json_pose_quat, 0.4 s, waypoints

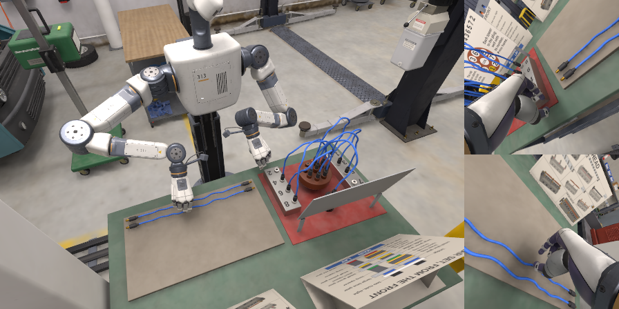R 450 -269 60, -1 -17 -98, 100 -9 0, 9, tips 15 30 125, 15 64 126, 6 43 74, -10 40 66, -22 39 59. L 390 86 64, 2 18 -98, -100 9 0, 8, tips 15 -30 124, 15 -64 126, 6 -43 74, -10 -40 66, -21 -39 59. Base. Camera 1010 -290 902, -63 26 -73, 41 91 -4
{"right": {"position": [0.450, -0.269, 0.060], "rotation": [0.060, 0.734, 0.673, -0.063], "gripper": 0.009, "thumb": [0.015, 0.030, 0.125], "index": [0.015, 0.064, 0.126], "middle": [0.006, 0.043, 0.074], "ring": [-0.010, 0.040, 0.066], "little": [-0.022, 0.039, 0.059]}, "left": {"position": [0.390, 0.086, 0.064], "rotation": [0.070, -0.672, 0.735, 0.061], "gripper": 0.008, "thumb": [0.015, -0.030, 0.124], "index": [0.015, -0.064, 0.126], "middle": [0.006, -0.043, 0.074], "ring": [-0.010, -0.040, 0.066], "little": [-0.021, -0.039, 0.059]}, "base": [0.000, 0.000, 0.000]}

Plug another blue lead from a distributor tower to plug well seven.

{"right": {"position": [0.438, -0.421, 0.057], "rotation": [0.171, 0.713, 0.655, -0.183], "gripper": 0.008, "little": [-0.021, 0.039, 0.059]}, "left": {"position": [0.433, -0.002, 0.067], "rotation": [0.185, -0.654, 0.714, 0.169], "gripper": 0.009, "middle": [0.006, -0.043, 0.073], "ring": [-0.010, -0.041, 0.066]}}
